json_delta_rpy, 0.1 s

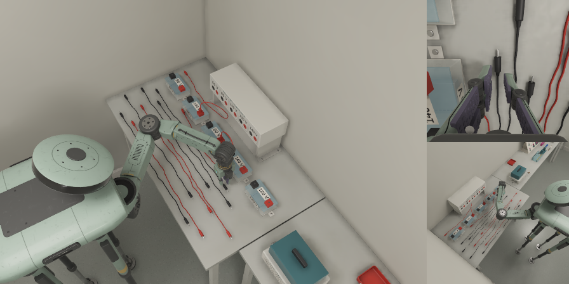R 681 -44 51, 0 0 -100, -100 0 0, 19. Base. Camera 181 -794 1669, 29 49 -82, 86 -51 0

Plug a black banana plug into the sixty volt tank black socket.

{"arm": {"position": {"x": 0.0, "y": 0.1, "z": -8.1}}}
